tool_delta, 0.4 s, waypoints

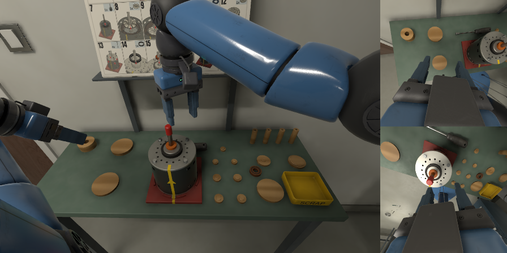R -34 263 366, -1 100 0, 88 0 48, 54. L -323 289 333, 20 82 54, 94 0 -34, 66. Base. Camera 1314, -3 64 77, 100 5 0

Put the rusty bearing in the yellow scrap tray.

R445609574500500520500 L501501500500500500500 B500500500
